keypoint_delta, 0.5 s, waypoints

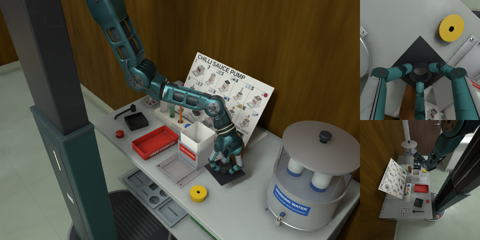R 169 819 760, 1 100 0, -70 1 72, 39, tips 0 -27 151, 25 14 152, -24 14 152. Base. Camera 907, 0 62 78, 100 -1 0

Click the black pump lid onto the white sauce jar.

R472392539488501512509500491t500531484i463479476m537479474 B500500500
